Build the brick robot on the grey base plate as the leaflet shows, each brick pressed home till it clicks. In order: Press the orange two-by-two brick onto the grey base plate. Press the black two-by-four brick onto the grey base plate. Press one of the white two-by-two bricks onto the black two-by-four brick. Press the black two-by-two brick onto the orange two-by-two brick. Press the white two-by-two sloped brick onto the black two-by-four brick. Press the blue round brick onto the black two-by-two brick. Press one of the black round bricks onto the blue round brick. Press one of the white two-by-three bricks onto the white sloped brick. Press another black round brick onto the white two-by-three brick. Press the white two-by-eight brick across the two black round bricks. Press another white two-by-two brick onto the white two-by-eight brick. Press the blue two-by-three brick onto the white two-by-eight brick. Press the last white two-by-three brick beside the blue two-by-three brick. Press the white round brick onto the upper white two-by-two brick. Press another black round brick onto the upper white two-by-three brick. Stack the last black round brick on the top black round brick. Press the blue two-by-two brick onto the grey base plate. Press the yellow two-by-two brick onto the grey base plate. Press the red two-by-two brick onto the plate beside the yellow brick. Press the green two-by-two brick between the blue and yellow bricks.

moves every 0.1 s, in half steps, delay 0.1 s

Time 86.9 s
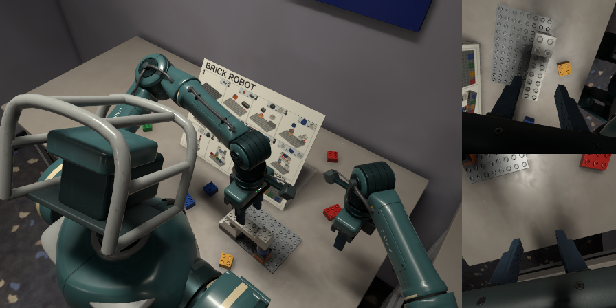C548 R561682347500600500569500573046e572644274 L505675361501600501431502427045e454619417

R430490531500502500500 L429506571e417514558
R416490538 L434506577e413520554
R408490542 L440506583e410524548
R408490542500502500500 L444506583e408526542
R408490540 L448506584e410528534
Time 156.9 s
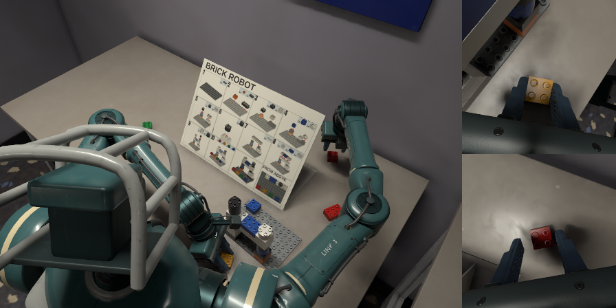C548 R577704438503595530599500488044e565656347 L494713348538591487469500405030e420653408

L502456502
L508426504500502498500
L516406507500506498500
L520398509500512500500
L526394511500516500500
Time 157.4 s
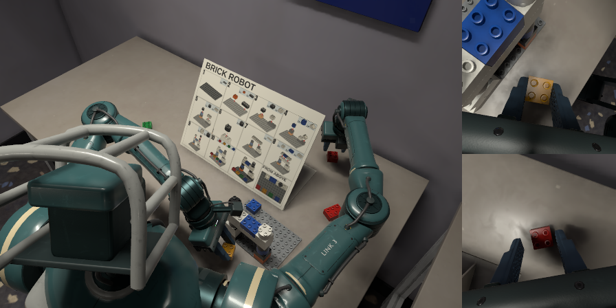C548 R577704438503595530599500488044e565656347 L495698349539591486467500406030e418645407

L531396515500518500500
L537404522500518500500e517466487
L552422536500518498500
L568448549500518498500
L577492556500518500500
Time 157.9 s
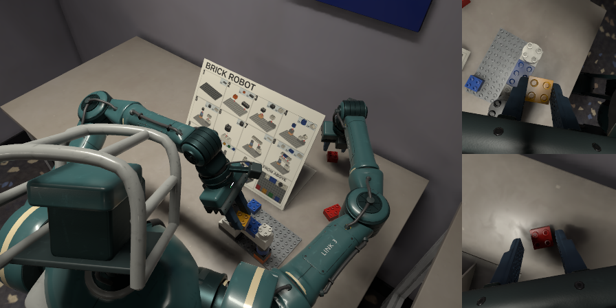C548 R577704438503595530599500488044e565656347 L507670356535591479450500413030e425637403

L580532554502518498500
L574562548502518498500
L562580541502518498500
L547594530502516498500e534554492
L533604520502514498500e520552495
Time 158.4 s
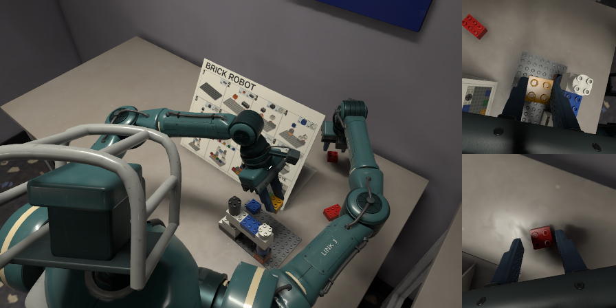C548 R577705438503595530599500488044e565656347 L524680368531591473436499423030e436646401

L522602511502510498500e514554497
L512590505e508550498
L504568502e500536500
L500548502500500500500e500524500
L500522500e500510500
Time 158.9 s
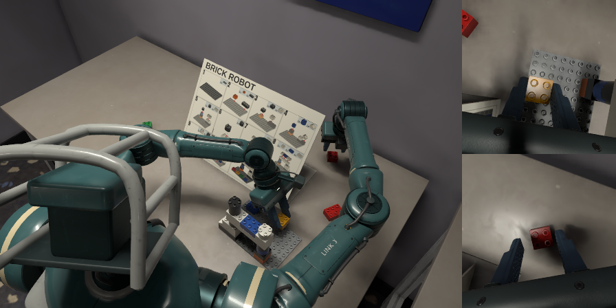C548 R577705438503595530599500488044e565656347 L530704371530591472431500428030e440660400

L498508500e502502500
hold
L500498500
hold
hold
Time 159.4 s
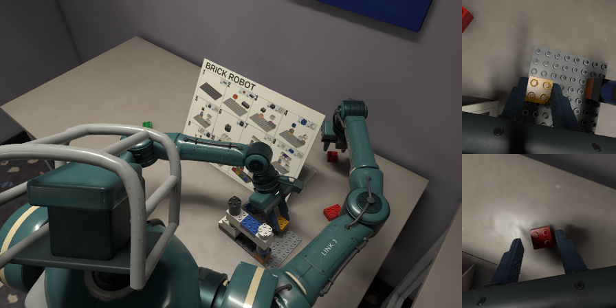C548 R577704438503595530599500488044e565656347 L530707371530591472431500428030e440661400

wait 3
R502522500 L500510500500500502500
R504542502 L502516500
R504544502 L502516500
R500528502500502498477 L500512500
R500514500 L498506502
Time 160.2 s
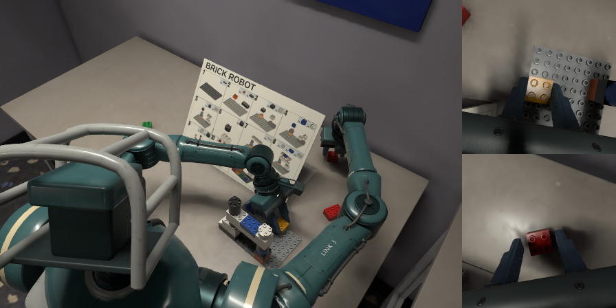C548 R577711438503596529599500488044e565659347 L530710371529591471431499428030e440662399

R500506500500500500500 L498504502
L500504500
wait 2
L502504500
hold
L500506500
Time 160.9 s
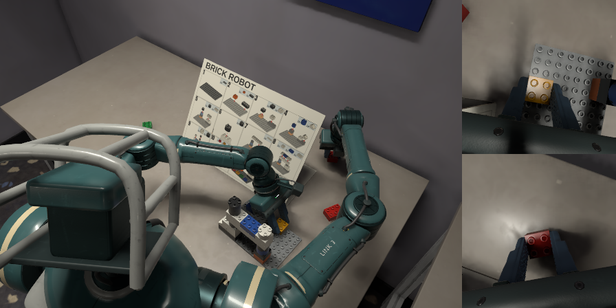C548 R577713438504595530599500487031e565660347 L530710371529591471430499428030e440663399

L500514500
L500522500
L500522500
L500518500
hold
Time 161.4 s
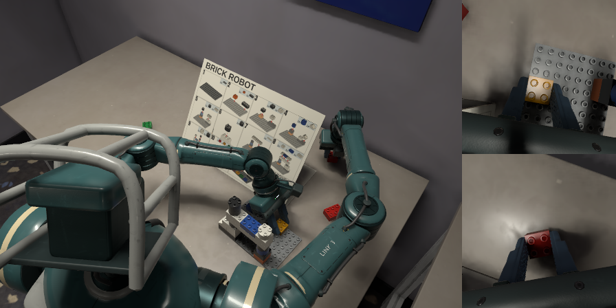C548 R577713438504595530599499487031e565660347 L530711371530591471431500428030e440663399

hold
L500510500
L500502500500500502511
L500500500
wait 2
R500500500 L500496500
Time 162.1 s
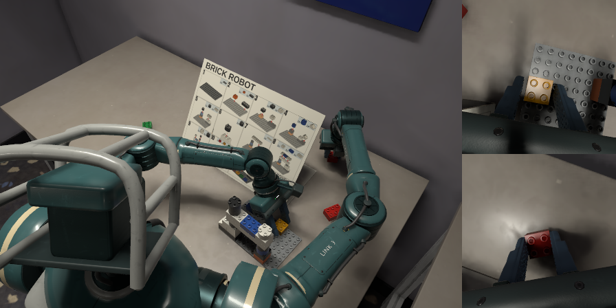C548 R577713438504595530599500487031e565660347 L530711371529591471431499428041e440664399

R500484500 L500476500
R498464494500498500500 L498456504
R490452467500488500500 L479444521502504502500e485466511
R481456437500480500500 L458446540504508504503e465462518
R474468417500472502500 L439462557506510504500
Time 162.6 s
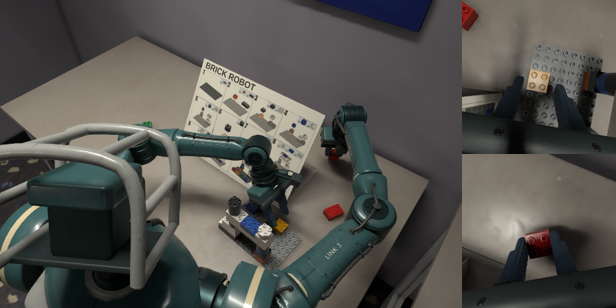C548 R576705433503595530600499493031e568657344 L527701374527592472429499429042e439659400

R470484407498468502500 L427484567506512504500
R468492404498466502500 L423496572506512506500
R465496400500466502500 L421500572506512506500
R459498402500466502500 L421502572508514506500e435496519
R454498406498466502500 L421504572508514506500e437490515
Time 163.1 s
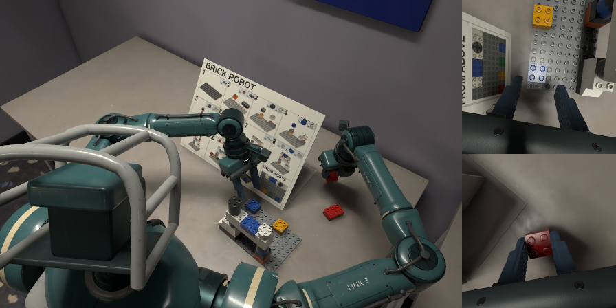C548 R567702407494595530597499523031e581656319 L507698393520594474422500437044e423656407

R450498408498466500500 L420504574508512506500e439492511
R446498411498466500500e509496434 L423506572508512504500e442496509
R440496415498466502500e507492436 L422504574508512504500
R436496419498466502500 L423504572508512504500
R434504419498466502500 L423506572508514506500
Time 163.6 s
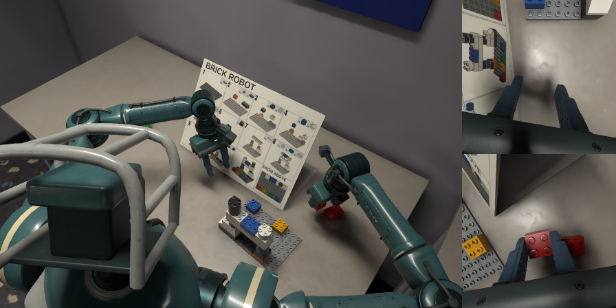C548 R553700383485595526585499552031e585656299 L485698413513597479415500447044e406654411

R434506421500466502500 L422504574508514504500
R443516431500472500500 L423504572508512504500
R454528446498478500500 L422504574510512504500
R473534469498486502500 L424504575510512504500e462494496
R489532487 L422504574510512504500e462492494
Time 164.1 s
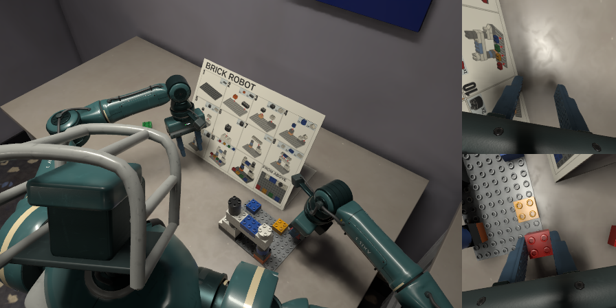C548 R538705365479596521569499572031e585658287 L463699433507599485409500459044e393655411

R498520496 L422504574508512504500e468496495
L422504574508512502500e472494495
L423504572510514502500e474494495
L422502574510514502500
L422504576510512504500
